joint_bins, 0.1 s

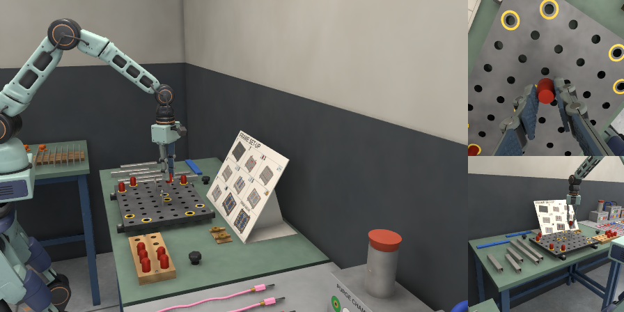R joints 15 35 5 96 -4 50 40, 543 -100 962, 0 -1 -100, -74 -68 0, 23. Torso joints 390. Base. Camera 215 -1489 1454, 37 88 -29, 92 -39 -1

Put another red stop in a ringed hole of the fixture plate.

120 129 128 130 128 126 137 0 128 128 128 128
